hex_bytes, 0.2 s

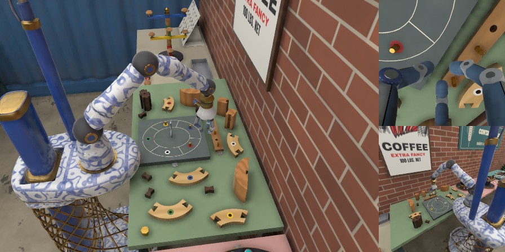R 67 968 1056, 0 100 0, 99 0 12, 24, tips 0 -21 147, 17 10 146, -17 10 147. Base. Camera 1068, -1 67 74, 100 2 0

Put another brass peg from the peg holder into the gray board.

6C299A80E800800800D2F800800800800800800800800800800800800
